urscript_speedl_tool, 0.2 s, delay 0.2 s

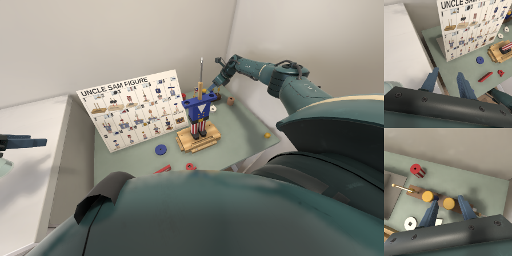R 126 465 692, -43 85 32, 58 -1 81, 48. L -431 291 186, 11 82 56, 98 0 -20, 45. Base. Head -29 52. Camera 574, 0 78 62, 100 0 0

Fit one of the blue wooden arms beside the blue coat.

speedl(in_tool([0.000, 0.000, 0.000, 0.00, 0.00, 0.00]), a=5) # right
rq_move(237) # right
speedl(in_tool([0.000, 0.000, 0.000, 0.00, 0.00, 0.00]), a=5) # left
rq_move(151) # left
set_base([0.000, 0.000, 0.00])
set_head([0.00, 0.00])
